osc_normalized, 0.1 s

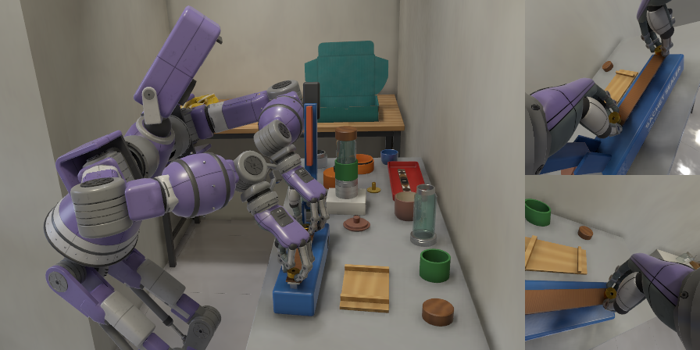R 547 -264 98, 0 0 -100, 90 -44 0, 22, tips 15 27 124, 24 64 125, 6 64 126, -10 42 57. L 524 -65 97, 0 0 -100, -93 38 0, 22, tips 15 -27 125, 25 -64 126, 6 -64 126, -10 -42 56. Base. Camera 828 -1175 682, -32 87 -37, 95 32 -6

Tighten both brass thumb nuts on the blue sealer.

[0.003, 0.002, 0.000, 0.004, 0.006, 0.249, 0.46, 0.000, -0.007, 0.000, 0.001, 0.014, 0.001, 0.000, 0.014, 0.001, 0.000, 0.000, 0.000, 0.003, 0.000, 0.002, 0.004, 0.005, 0.247, 0.47, -0.001, 0.008, 0.000, 0.000, 0.000, 0.000, 0.000, 0.000, 0.000, 0.000, 0.000, 0.000, 0.000, 0.000, 0.000]
